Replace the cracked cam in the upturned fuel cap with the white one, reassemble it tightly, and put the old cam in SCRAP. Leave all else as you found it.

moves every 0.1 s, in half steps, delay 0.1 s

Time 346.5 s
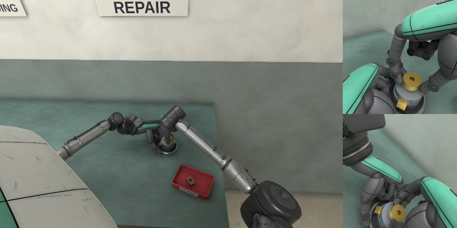C541 R491656394500600500492500600026t514525624i525566626m507567626r490540562l479540556e549619306 L491667396556571457439500421046t516492625i515406626m506455563r490457556l478459551e404619328

Rt500497500i500502500m500502500
Ri500503500m500503500
R500500500t500499500i499503499m500503499
R500498502i499501500m500501500
R500496502500496500500t501500500i500502500m500502500r500500502l500500501
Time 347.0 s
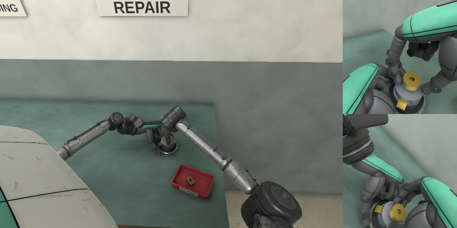C541 R491656394501600500491500600033t514522624i524569625m507570625r490540562l479540556e549619306 L491667396556571457439500421046t516492625i515406626m506455563r490457556l478459551e403619328

R500494504500476500500i500501500m500501500l500500502
R500496502498438500500i500501500r500500502
R500498500498406500500r500500502l500500502
R502498500500394500500
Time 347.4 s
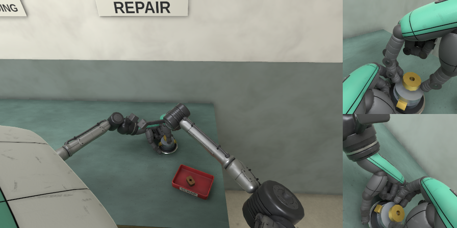C541 R491655394501600499471501596034t515522624i524570625m507571625r490540564l478540558e550617305 L491667396556571457439500421046t516492625i515406626m506455563r490457556l478459551e403619328

R502498502500394502500
R500498502500392502500l501499501
R498498500500392502500t500504500i500496500m500496500r500500501
R496498498500402502500t500505500i500495500m500495500
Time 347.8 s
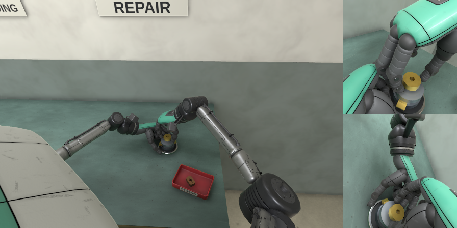C541 R491655394501600499413502549034t515522624i524571625m507571625r490540565l478540559e547614309 L491667396556571457439500421046t516492625i515407626m506455563r490457556l478459551e403619328

R496500498500412500500i500495500m500495500
R498500498500436500500t500499500i500495500m500495500
R500498500500472500500i500495500m500499500
R502500502500516498500i500494500
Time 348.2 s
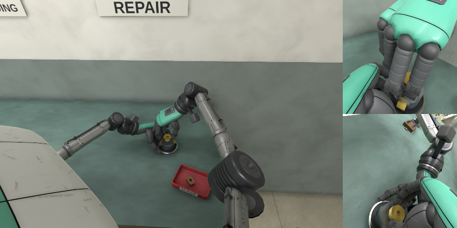C541 R491655394500600499401500489027t516524625i524565626m507566625r490540566l479539560e530607320 L490667396556571457439501421046t516492625i515406626m506455563r490457556l478459551e403619328

R504500502502558498500t499502500i500499500m500499500
R504500500502584498500t500508499i499497499m499496499r500501499l500500499
R504500500502598500500t501513498i498494498m499493498r500500497l500500497e588536445
R502500502502604500500t501515496i498492497m499491496l501500497
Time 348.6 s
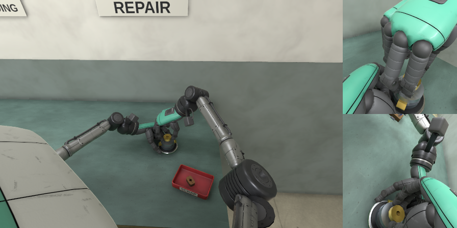C541 R491655394501600500402501521026t515524625i524564626m507566626r490540566l479539560e540612314 L491667396556571457439500421046t516492625i515406626m506455563r490457556l478459551e404619328

R502500500502608502500r500500497e547530455
R502500500502608502500t501515496i499491497m500491497r500500497l501501497
R500500500502610502500r500500497
R500500500502610500500t501512497i499492498m500492498l500500498
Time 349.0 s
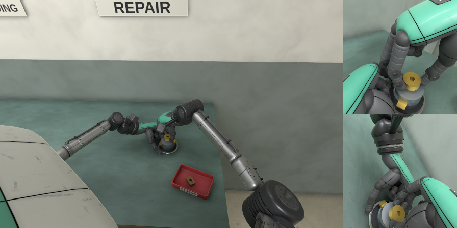C541 R491655394501600499451501587023t515526624i524563625m506565625r490540562l479540555e550619305 L491667396556571457439500421046t516492625i515406626m506455563r490457556l478459551e404619328

R500500500502574500500t501505499i499497499m500497499r500500501l500499501
R500500500500526500500t501500500i499501500m500500499l500500502
R500500500498466500500t501499500i499502500m500501499l500500502
R500500500498418498500t500498500i500502500m500502500
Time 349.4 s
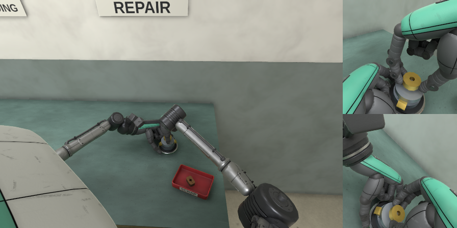C541 R491655394500600500491500600025t514525624i525564625m506566626r490539562l479539556e548620305 L491667396556571457439500421046t516492625i515406626m506455563r490457556l478459551e404619328

R502498500500394500500t500498500i500502500m500502500
R502498500500390500500t499497500i500503500m500503500
R500498502500390502500t500498500
R498498500500388502500t500502500i499499500m500499500r500501504l500500503
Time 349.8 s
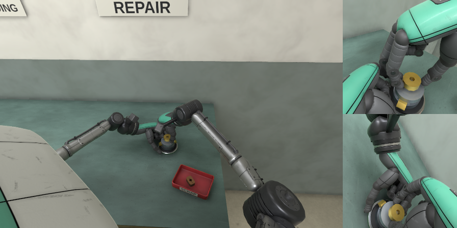C541 R491656394502600499432502573030t515523624i524568626m506568625r490540562l479539556e550617306 L491667396556571457439500421046t516492625i515406626m506455563r490457556l478459551e404619328

R496498500500394502500t500506500m500495500
R496498500500406500500
R498498500500420500500t500505500m500495500r500500501
R498498498500452500500t500502499i500497499m500499499
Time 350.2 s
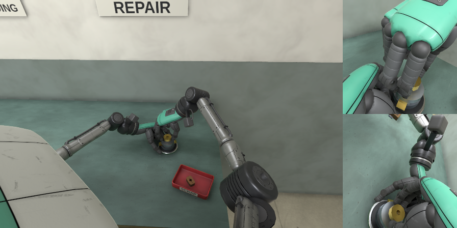C541 R491655394501600500400501508027t515525625i523567626m506566625r490541566l478539559e536611316 L491667396556571457439500421046t516492625i515406626m506455563r490457556l478459551e404619328

R500500498500492500500t500508498i500495498m500497498r500500498l500500499
R502500500500538498500t500514496i500493498m500496497r500500497l501500497
R504500502500572500500t501516496m500495498
R502498502502592500500t501510498i499496499m500496499r500500497e592544447
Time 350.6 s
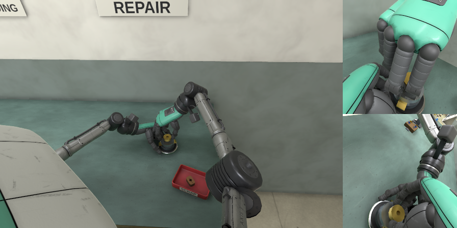C541 R491655394501600500400501505024t514526624i524565625m506565625r490540564l479539558e537612315 L490667396556571457439500421046t516492625i515406626m506455563r490457556l478459551e404619328

R502498500502602500500r500500497l501500498
R500500500500606500500i499495499l500500498
R500500500500606502500t501511497i499494498m500494498r500500497l500500498e529530463
R498500500502608502500t502513497i499493498l500500498
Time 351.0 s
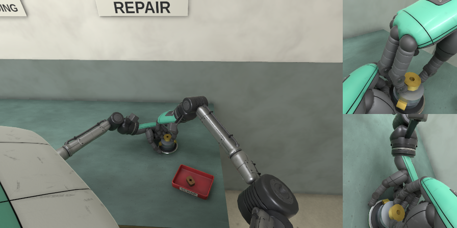C541 R491656394502600500422502563024t515526624i524565625m506565625r491540561l479539555e549616307 L491667396556571457439500421046t516492625i515406626m506455563r490457556l478459551e403619328

R498500500502612500500r500500497l500501498
R498500500502596500500t501508498i499496499m500496499r500500499l500500499
Rt500501500i500499500m500499500r500500501l500500501
R500498500498496500500t500499500i500501500m500501500
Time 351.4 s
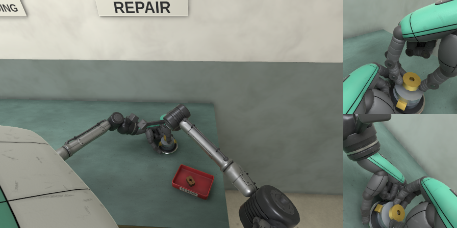C541 R491656394501600500486500599024t515526624i524565625m507565625r491540558l479540553e548621305 L491667396556571457439500421046t516492625i515406626m506455563r490457556l478459551e404619328

R500500500498440500500t501499500i500502500m500502500
R500500500498404500500t500498500i500503500m500502500
R502498500500392500500t500498500i500503500m500502500
R502498500500390500500t500498500m500502500
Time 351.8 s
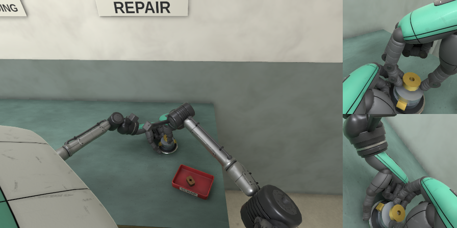C541 R491656394501600499447501585029t515524624i524567625m507568625r491540560l479540554e549619305 L491667396556571457439500421046t516492625i515406626m506455563r490457556l478459551e403619328

R500498500500390500500t500499500i500502500m500503500r500500502l500500502
R498498500498392502500r500500503
R498498500500400502500r499501503l500500503
R498500500500408500500i500501500r499500503
